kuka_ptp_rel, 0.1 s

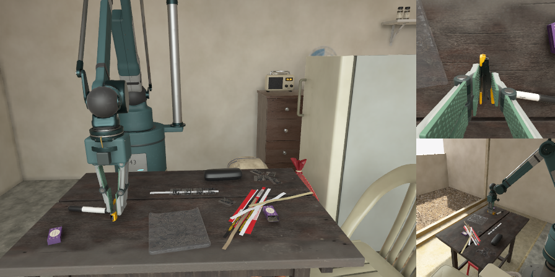R joints -7 34 140 0 91 9, 803 99 60, -1 0 -100, -3 -100 0, 22. Torso joints 88. Camera 1593 365 474, -96 2 -27, 2 100 -2

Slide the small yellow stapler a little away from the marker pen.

PTP_REL {A1 0.01, A2 0.70, A3 0.61, A4 0.01, A5 0.00, A6 -0.01}
GRIP(19.3)
